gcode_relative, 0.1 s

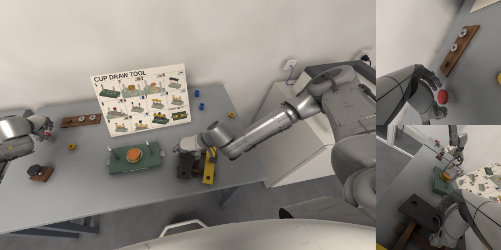R 443 -74 879, 0 0 -100, 38 93 0, 57, tips 13 15 134, 26 88 135, 7 88 135, -11 43 71. L 689 577 901, 5 41 -91, -99 13 0, 49, tips 13 -18 134, 25 -83 136, 7 -83 135, -11 -44 72. Base. Camera 129 -13 1554, 59 -12 -80, -20 -98 0

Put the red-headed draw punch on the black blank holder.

T1 G91 G1 X0.0 Y0.0 Z0.0 A0.0 B0.0 C0.0 S49.1
T1 M100 (thumb) 0.2 1.0 -0.4
T1 M100 (index) 0.0 -1.5 0.0
T1 M100 (middle) 0.0 -1.5 0.0
T2 G91 G1 X0.0 Y0.2 Z-0.7 A0.2 B0.0 C0.0 S49.4
